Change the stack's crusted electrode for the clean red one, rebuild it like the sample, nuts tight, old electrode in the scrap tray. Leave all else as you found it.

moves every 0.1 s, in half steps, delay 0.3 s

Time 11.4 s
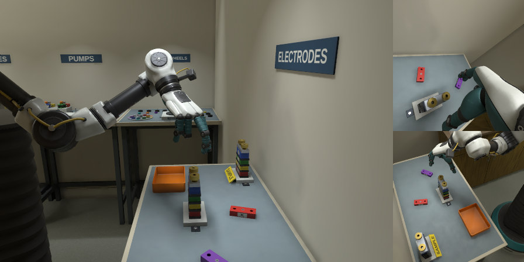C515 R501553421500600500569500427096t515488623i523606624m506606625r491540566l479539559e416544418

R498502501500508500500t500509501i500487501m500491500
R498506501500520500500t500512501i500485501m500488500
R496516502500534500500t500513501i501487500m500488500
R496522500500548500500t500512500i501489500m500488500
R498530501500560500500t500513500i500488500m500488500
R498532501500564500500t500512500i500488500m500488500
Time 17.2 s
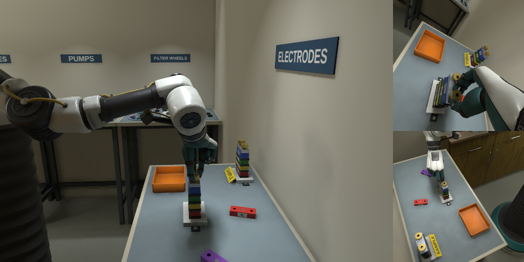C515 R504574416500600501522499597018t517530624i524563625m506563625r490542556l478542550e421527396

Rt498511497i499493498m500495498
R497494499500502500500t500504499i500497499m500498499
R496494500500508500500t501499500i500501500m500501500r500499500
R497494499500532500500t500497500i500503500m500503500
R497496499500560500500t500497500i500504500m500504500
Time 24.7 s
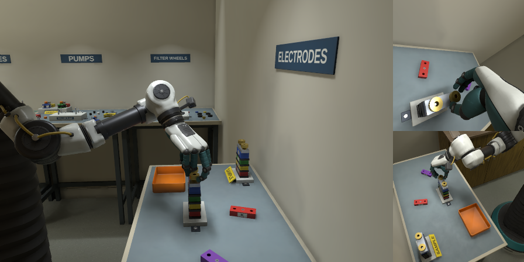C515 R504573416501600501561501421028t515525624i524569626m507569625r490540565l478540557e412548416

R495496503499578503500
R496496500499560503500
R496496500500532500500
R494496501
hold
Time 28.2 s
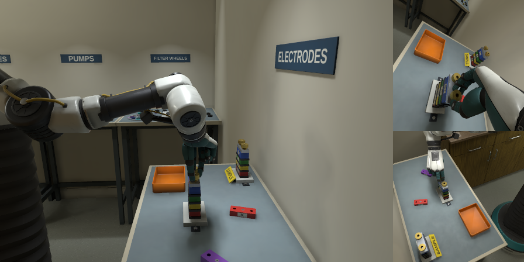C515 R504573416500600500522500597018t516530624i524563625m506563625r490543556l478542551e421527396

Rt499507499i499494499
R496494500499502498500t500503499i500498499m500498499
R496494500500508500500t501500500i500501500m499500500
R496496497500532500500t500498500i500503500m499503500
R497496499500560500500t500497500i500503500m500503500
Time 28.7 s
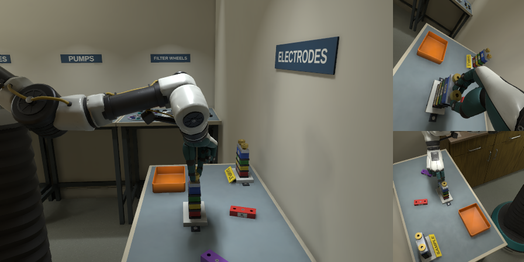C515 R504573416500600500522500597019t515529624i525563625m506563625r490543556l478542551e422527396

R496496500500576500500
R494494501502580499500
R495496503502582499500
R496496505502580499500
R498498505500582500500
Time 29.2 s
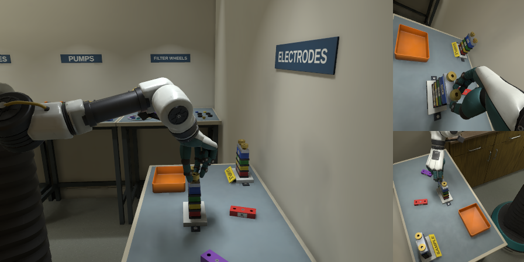C515 R503573415500600500566500575026t515526624i525567625m506567625r490543556l478542551e411530382

R500498504501588502500
R499498503501598502500i500501500m500501500r500499502l500499501
R498498501500606500500i499501500r501497503l501497503
R498498501500612500500m500501500r500498506l500499504
R499498503500612500500m500501500r500499504l500499503
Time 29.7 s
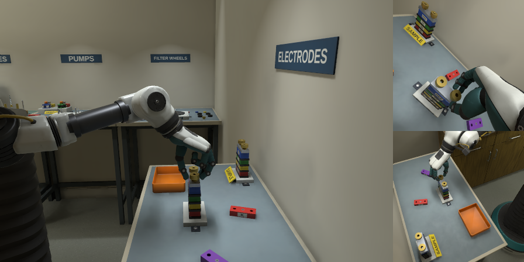C515 R503573416500600501600500508026t515526624i525567625m506567625r490543556l478542551e405540385

R497498504499612503500l500501504
R497500504499612503500r500500502l501499504
R496498502499610503500r500500502l501499504
R496498502499604503500r500500502
R496496502499590503500r500500502
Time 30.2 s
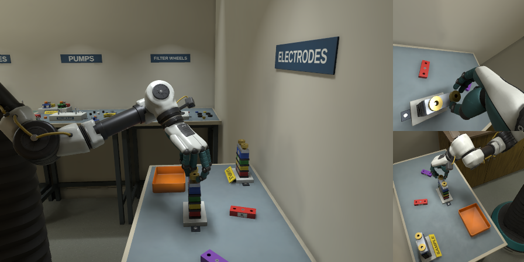C515 R504573416501600501562500422028t515525624i524568625m506568625r490540562l478540557e412548415

R495496503499578503500r500500502
R494496501501562502500
R494496501501534502500r500500501
R496496500500512500500
Rr500500501
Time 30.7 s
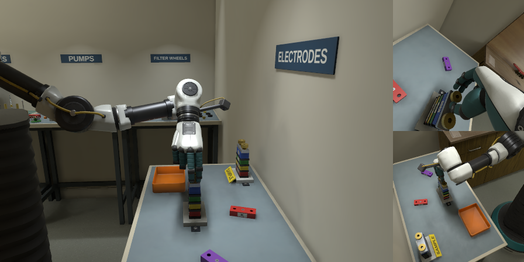C515 R504573416500600500496500400028t515525624i524568625m506568625r490540565l479539559e423536432

hold
Rt500503500i500496500m500497500
R496494502500498500500t500505500i500495500m500495500
Ri500495500
R496496500500498500500t500499500i500495500m500495500
R496496500500498500500t500502500i500499500m500499500
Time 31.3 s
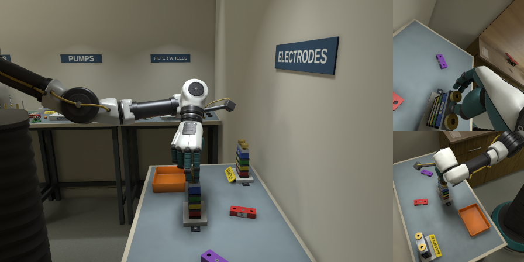C515 R503573416500600500486500401025t515526624i524566625m506567625r490540566l479539559e426530435

R496496500500496500500t500508498i499497499m500497499r500500499l500500499
R496496500500496500500t501516496i499495498m500496498r500500497l501500497
R496496500500476500500t501518495i499493498m500494497
R496496500500450500500t501516495m500494497r500500497
R496496500499424498500t500516495i499492497m500492497r500500497l501500497
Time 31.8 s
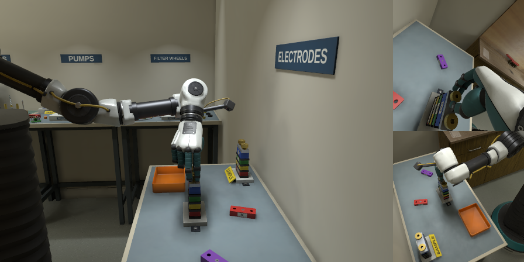C515 R503573416500600500488500401020t516528625i524563626m506563625r490540565l479539559e425531435

R497496499499408498500
R497494499500398500500r500500497
R497494499500394500500i498492498r500500497l500500498
R497494499501388497500
R497494499501388497500
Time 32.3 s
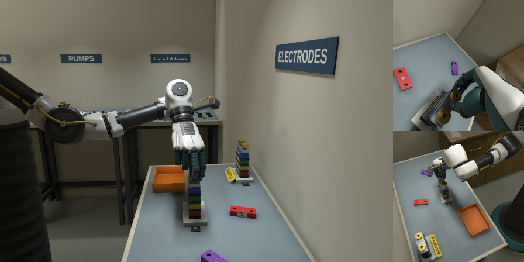C515 R503573416500600500536500407018t516529624i524562625m506563625r490540561l479539555e417544425

R496494500500386500500m500493497r500501498l500501499
R496494500500388500500
R497494499502394499500
R497494499502406499500r499501499l500501499
R497494499502416499500
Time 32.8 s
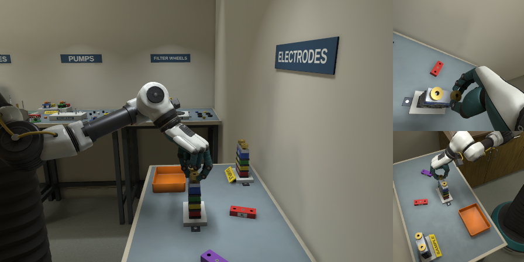C515 R503573416500600499599500487018t516530624i524563626m506563625r491540558l479540552e405542388

R497494499502418499500
R499494498503420501500r500502499l500501499
R499494498501420502500
R499494498500420500500
R499494498500420500500
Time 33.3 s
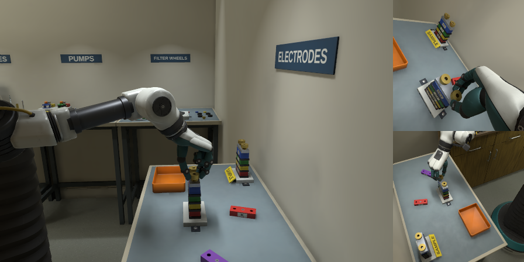C515 R503573416500600499582500557018t515530624i524563626m507564625r490541556l478541551e407532379

R497494499502432499500
R496494500503460501500
R496494500
hold
hold
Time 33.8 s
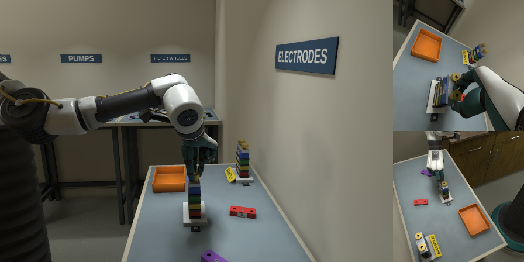C515 R503573416501600500528500596018t516530624i524563626m507563625r490543556l478542550e420528394

R496494500500502500500t500509498i499494498m500495498
R496494500499510498500t500501500i500499500m500499500
R497494499497536499500t500498500i500502500m500502500
R497494499498562501500t500497500i500504500m500504500
R496496500501576502500t500497500i500504500
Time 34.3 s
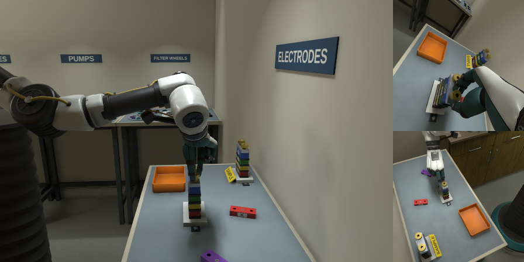C515 R503573416500600501523499597019t516529624i524563626m507564625r490543556l478542550e421527395

R494496501502580499500t500498500m500503500
R495496503502580499500
R496496505502582499500i500501500r500500503l500500502
R498498505502582499500r500499504l500499503
R500498504501588502500r500498507l501498506
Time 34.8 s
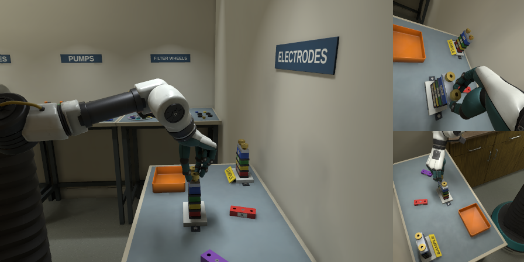C515 R503573415500600500572500569027t515526624i524568626m507568625r490543556l478542550e408530379

R501498502501600502500r500499504l500499503
R499498503500608500500r500500503
R498498501500610500500r500500502l501499503
R498498501499612503500
R498498501499612503500r500500502
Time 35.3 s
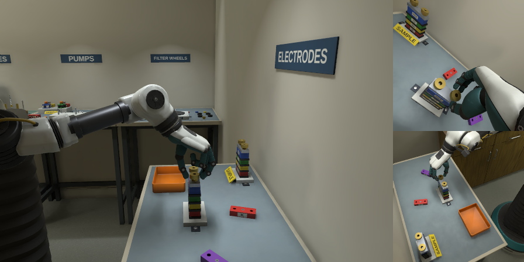C515 R503573416500600501600500496028t515526624i524569626m507569625r490541562l478540556e405544390

R497498504499612503500r500500502l500500502
R497498504499612503500r500499501
R496498502499602503500r500499501
R495498503499590503500
R494496501499580503500
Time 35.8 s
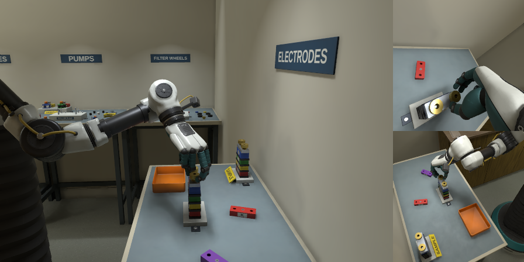C515 R503573416501600501560501420028t515525624i524569626m507569625r490541565l479539559e412548416

R496494502498560501500
R496494500500530500500
hold
hold
R496496500500500500500
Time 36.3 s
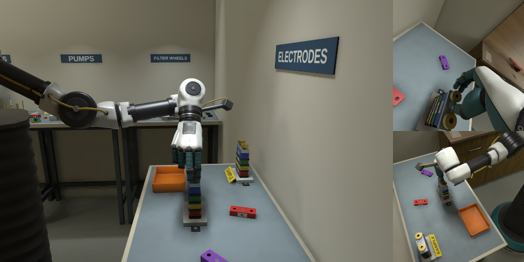C515 R504573416500600500487500401028t515525624i524569626m507569625r490540566l479539560e426530435

hold
Rt499500500
Ri500493499m500495500
R496496502500498500500
Ri500493500m500495500
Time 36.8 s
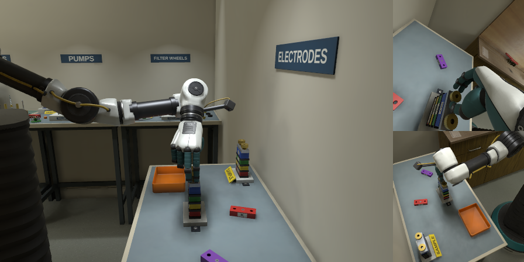C515 R503573416500600500486500401028t515525624i524569626m507569625r490540566l479539560e426530435

R496496502500498500500i499495500m500495500
R496496502500498500500i499501500m500494500
R496496502500496500500t500503500i499498499m500498499
R496496502500492500500t501509498i499495498m499497497r500500499l500500498
R496496502500472500500t501514497i499492498m499494497r500500497
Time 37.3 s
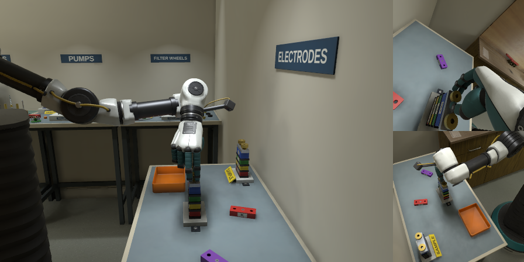C515 R503573416500600500487500401022t515525624i524562626m507562626r490540566l479539560e426531435

R496496502499446498500t501510497i499493498m499495497l501500497
R496494500499422498500t500508498m500495498r500500497
R497494499502406499500r500500497l501501497
R497494499500396500500r500500497
R496494502499390498500t499510498i499493498r500500497l500500498
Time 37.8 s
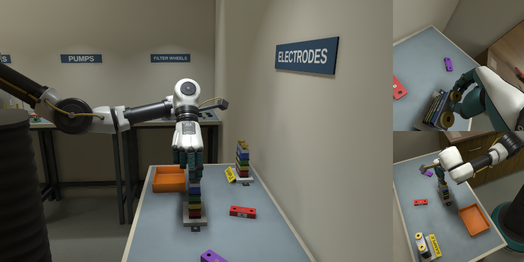C515 R503573416500600500522500402019t516528624i524562625m506562625r490540563l479539557e419541428

R496494502499388498500t499512497i499492498m500495498r500500497l500500498
R496494502502388499500t499513496i499491497m500494498l500500498
R496494502502386499500r500501498l500501498
R496494500502388499500
R496494500502396499500t499512497m500493497r499501499l500501499
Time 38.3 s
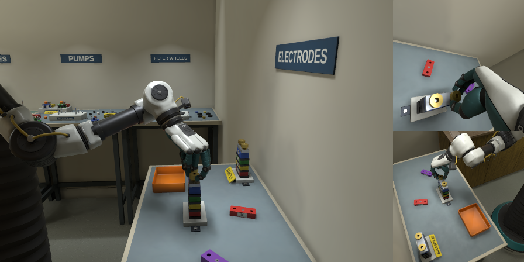C515 R504573416500600500592500462018t516528624i524562626m506562625r490540558l479540553e407547400

R496494500502408499500
R497494499502418499500r500501499l500501499
R497494499500420500500
R497494499500422500500
R498494496501420502500i498491497r499501499
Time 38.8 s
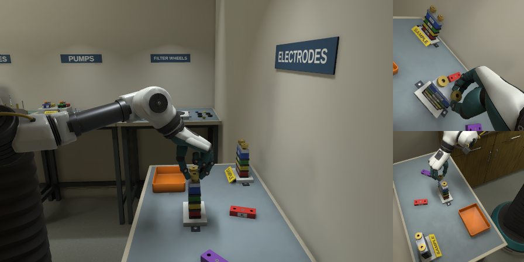C515 R503573416500600500588500547018t515529624i524562625m507563625r490541557l478541552e406533379

R498494496501420502500
R498494496500420500500
R497494499502438499500
R496494500500466500500
hold
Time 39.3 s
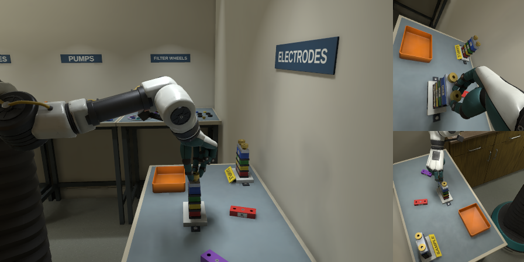C515 R504573416500600500536500593018t515529624i524562625m507562625r490543556l478542551e418529391

hold
hold
R496494497501504502500t500506499i499495499m500497499
R496494497500510500500t501500500i500499500m500499500
R496494497500536500500t500498500i500502500m500502500
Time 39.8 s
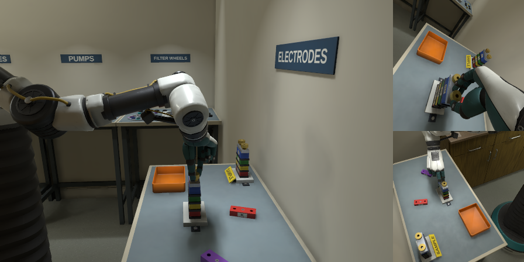C515 R504573416501600500522500598018t515529624i524562625m507562625r489543556l478542551e422527396

R496494497500562500500t500496500i500504500m500504500
R495494498500578500500
R496496500500582500500t500499500
R496496505502582499500t500501500
R497496504502582499500i499499499
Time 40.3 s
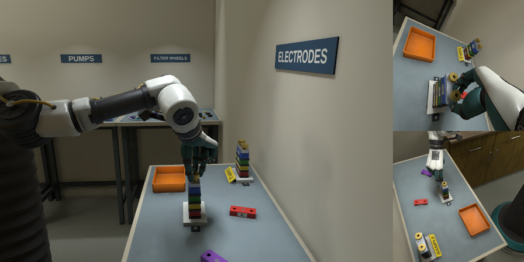C515 R504573416500600500556500583026t516525624i525566626m507566625r489543556l478542551e413530384

R497496504502582499500
R497498504501586502500
R499498503501598502500
R501498502500608500500
R499498503500612500500i501501501m500501500r500500501
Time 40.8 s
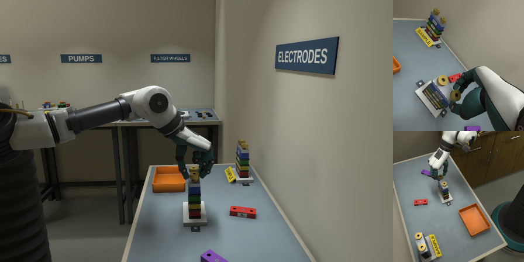C515 R503573416500600500597500524026t516526624i524566625m507567625r489543556l478542551e405536381

R499498503498612501500i500502501m500502500r500497503l500500503
R496498502499612503500i500502500r500498506l500499504
R496498502499610503500t499500500r500500504l500499503
R496498502499610503500r500499503l501497504
R496498502499604503500r500500502l501498503
